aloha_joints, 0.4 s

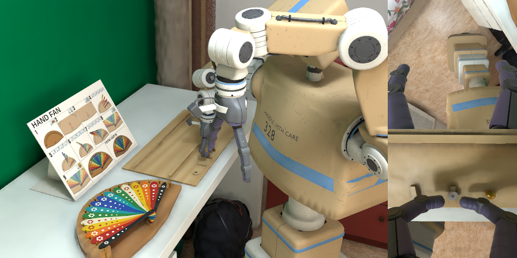R joints 85 122 -117 134 -62 -19 -123, 67 -497 751, 0 0 -100, -78 -62 0, 19, tips 0 -19 130, 0 17 130. L joints 163 0 -143 82 -58 77 -111, 373 167 1168, 0 0 -100, 0 -100 0, 126, tips 0 75 146, 0 -74 147. Torso joints 435. Base. Camera 812 906 1678, -39 -80 -46, -90 44 0
[2.852, -0.007, -2.493, 1.424, -1.005, 1.344, -1.940, 1.00, 0.000, 0.075, 0.146, 0.000, -0.074, 0.147, 1.490, 2.129, -2.050, 2.331, -1.084, -0.338, -2.141, 0.15, 0.000, -0.019, 0.130, 0.000, 0.017, 0.130, 0.435, 0.000, 0.000, 0.000]

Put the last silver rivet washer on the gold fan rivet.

[2.852, -0.006, -2.493, 1.424, -1.005, 1.344, -1.940, 1.00, 0.000, 0.075, 0.146, 0.000, -0.074, 0.147, 1.506, 2.108, -2.127, 2.296, -1.022, -0.367, -2.175, 0.16, 0.000, -0.019, 0.130, 0.000, 0.017, 0.130, 0.435, 0.000, 0.000, 0.000]
